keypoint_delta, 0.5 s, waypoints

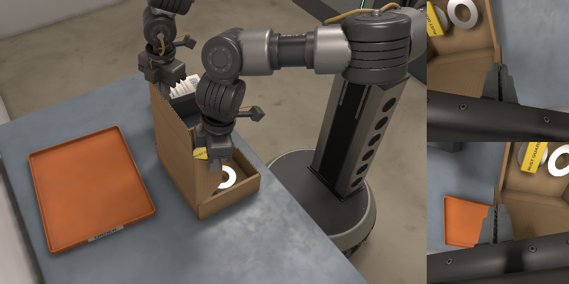R -138 728 778, -6 100 -6, 81 1 -59, 2. L -11 729 564, -8 100 -3, 14 -2 -99, 2. Base. Camera 1805, -1 76 65, 100 2 0

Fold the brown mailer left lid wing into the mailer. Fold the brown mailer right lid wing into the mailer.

R573524515453488479432487473 L550524556456488472441486456 B500500500
